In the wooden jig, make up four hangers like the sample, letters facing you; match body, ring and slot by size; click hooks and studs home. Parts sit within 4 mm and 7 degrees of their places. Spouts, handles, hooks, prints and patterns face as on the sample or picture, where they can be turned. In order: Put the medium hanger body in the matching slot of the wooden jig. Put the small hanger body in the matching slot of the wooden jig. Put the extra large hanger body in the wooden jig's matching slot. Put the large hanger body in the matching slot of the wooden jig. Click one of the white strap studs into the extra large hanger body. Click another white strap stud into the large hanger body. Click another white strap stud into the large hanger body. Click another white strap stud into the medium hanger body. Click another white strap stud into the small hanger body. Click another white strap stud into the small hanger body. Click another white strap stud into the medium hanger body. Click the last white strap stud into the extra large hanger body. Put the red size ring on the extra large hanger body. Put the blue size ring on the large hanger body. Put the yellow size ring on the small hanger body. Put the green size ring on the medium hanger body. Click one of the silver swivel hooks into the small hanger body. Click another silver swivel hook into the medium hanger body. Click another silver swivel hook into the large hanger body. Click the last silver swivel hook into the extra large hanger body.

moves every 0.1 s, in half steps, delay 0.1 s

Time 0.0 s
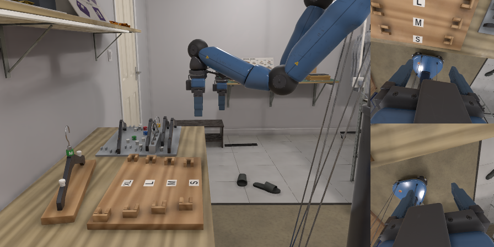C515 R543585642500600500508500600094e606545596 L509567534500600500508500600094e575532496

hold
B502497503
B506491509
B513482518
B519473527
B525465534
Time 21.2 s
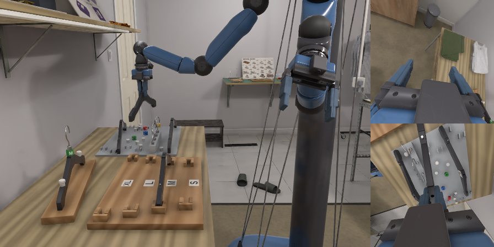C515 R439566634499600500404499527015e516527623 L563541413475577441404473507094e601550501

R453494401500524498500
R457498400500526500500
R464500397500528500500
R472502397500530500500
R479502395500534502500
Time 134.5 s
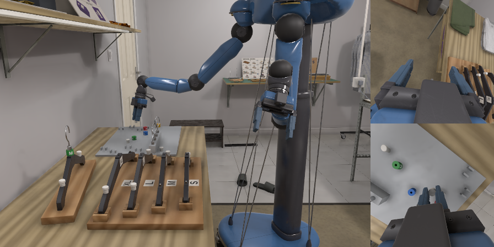C515 R423610691478596480430500572019e513556687 L562571473475577441404473505094e599580561

R543452418500492498500
R544460414500490498500
R546466412498490500500
R546468414498490500500
R545470416500490498500
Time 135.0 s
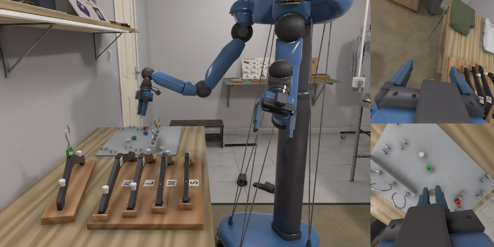C515 R435598668480596478425499566019e522565677 L562571473475577441404473505094e599580561

R539472425500492498500
R532478438498494500500
R523484456498496500500
R515490471
R508494485500498500500
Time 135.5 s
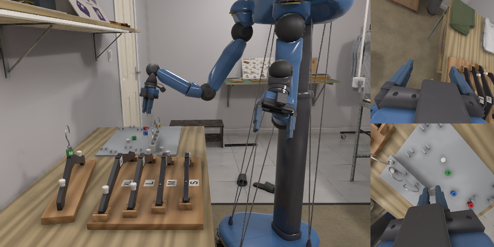C515 R444592651482596478421500561019e527568670 L562571473475577441404473505094e599580561

hold
hold
hold
B501504500
B505514500
B510528499
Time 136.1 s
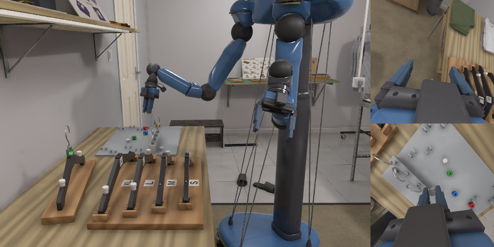C515 R444591650482596477420500561019e527568669 L562571472475577441404473505094e599580561

B515541499
B518550499
B519554499
B519552498
B517545498
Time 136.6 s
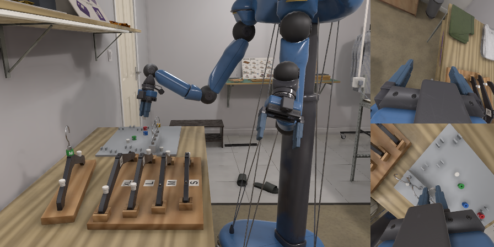C515 R443591626482596478421500561019e526568645 L559571448475577441404473506094e597580537

B513535499
B508522500
R500500508498500500500 B503510500
B504509500
B511520499
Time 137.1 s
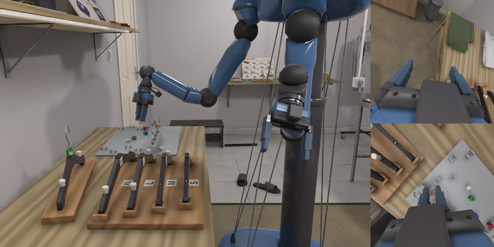C515 R441591608482596478421500561019e524568627 L557571429475577441404473506094e595580519

B518532499
B520536499
B516530500
B509517500
hold
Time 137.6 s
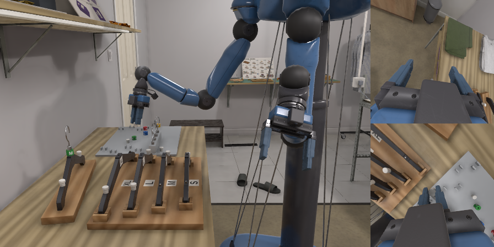C515 R436592589483596479421499561019e520568610 L552573411475577442404473506094e591580501

hold
hold
hold
hold
hold
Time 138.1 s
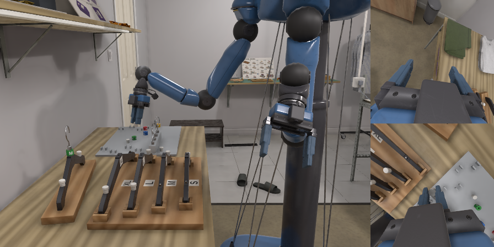C515 R438591595482596476421500562019e520568611 L553569416475576440404473507094e591580502

hold
hold
hold
R510500494500498500500 B500500500
R519500472500496500500
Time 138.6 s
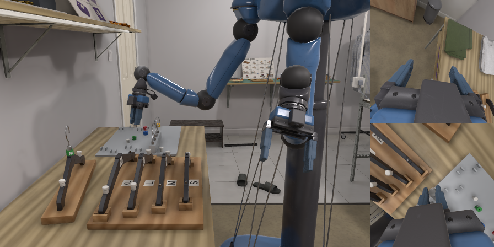C515 R437591592482596477421500561019e520568610 L553571413475577441404473506094e591580501

R529498447500494500500
R537496429500494500500
R544496416500492500500
R550496411498490500500
R551496407498490500500
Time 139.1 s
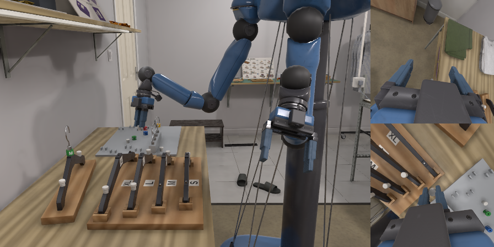C515 R446591576483596477418500557019e525571605 L553571413475577441404473506094e591580501

R549496405500490500500
R549498405500490498500
R551498403498490500500
R551496405498490500500
R551496405500490500500
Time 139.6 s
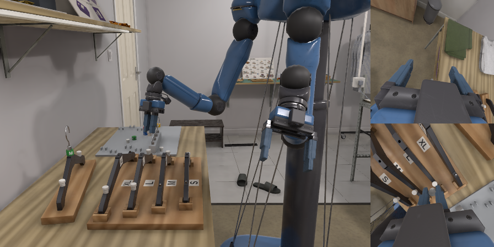C515 R460590550486596475413500549019e531572596 L553571413475577441404473506094e591580501

R549496405500488500500
R549498405498488500500
R549498405498490500500
R549500405498490500500
R549502405498490500500
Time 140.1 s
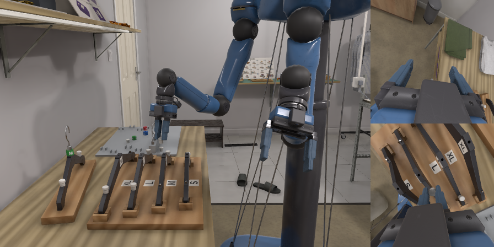C515 R475590521489596474408500539019e534569583 L553571413475577441404473506094e591580501

R551504405498490500500
R551506407500490500500
R549510407500490502500
R546518408498490501500
R544526416498492500500
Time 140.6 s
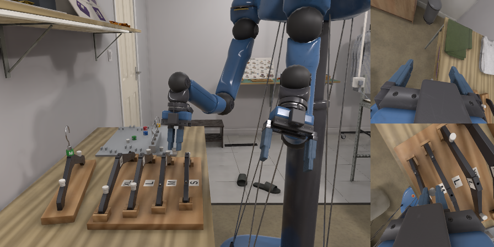C515 R487591497491596473405500531019e536566573 L553571413475577441404473506094e591580501

R533534436498494500500
R522542458498496500500
R511540480
R503532495
R500518502
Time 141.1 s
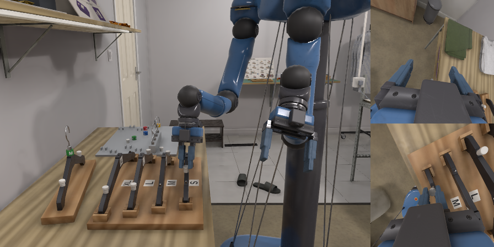C515 R495601482493596471403500526019e539562566 L553571413475577441404473506094e591580501

hold
hold
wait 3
R501500502
hold
R500500502
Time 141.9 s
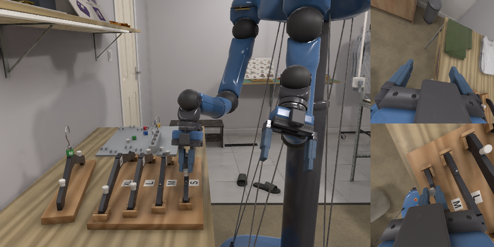C515 R495603482493595471403500526019e539563567 L553571413475577441404473506094e591580501

hold
hold
R500510498500498502500
R501522496
R501522496
R500516498
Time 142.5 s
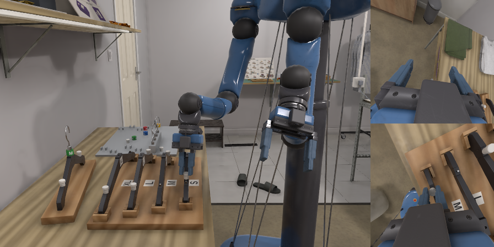C515 R495607481492595471403500525019e539563567 L553571413475577441404473506094e591580501

R500514500
R500512500
R500508500
hold
hold
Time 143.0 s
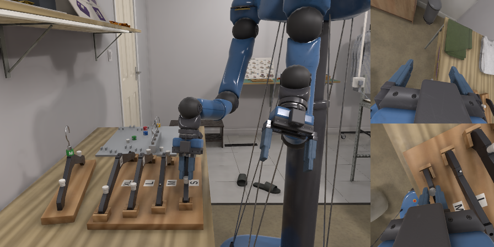C515 R495610481492595471403500525019e540563567 L553571413475577441404473506094e591580501

R500498500
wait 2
R500506500
R500514500
R500518500
R500524500
R500524500
